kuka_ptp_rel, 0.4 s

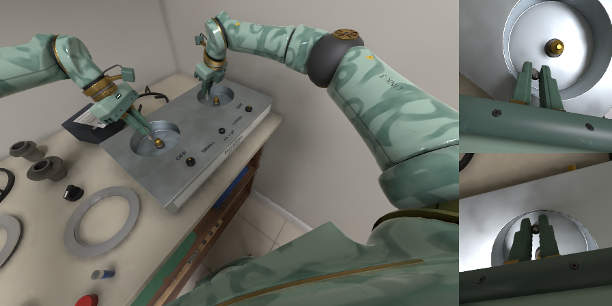R joints 106 22 -97 57 -106 76 -17, 721 -153 76, 34 21 -92, 51 -86 -1, 11. L joints 113 20 -108 64 -78 94 -111, 583 79 78, -22 -35 -91, -87 50 2, 11. Torso joints 239. Base. Camera 177 -28 404, 55 -23 -80, -38 -93 0

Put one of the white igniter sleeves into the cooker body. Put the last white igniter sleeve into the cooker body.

R: PTP_REL {A1 0.05, A2 0.12, A3 -0.01, A4 0.33, A5 0.00, A6 0.08, A7 0.16}
R: GRIP(25.8)
L: PTP_REL {A1 0.03, A2 0.14, A3 0.04, A4 0.23, A5 0.02, A6 -0.07, A7 0.10}
L: GRIP(26.3)
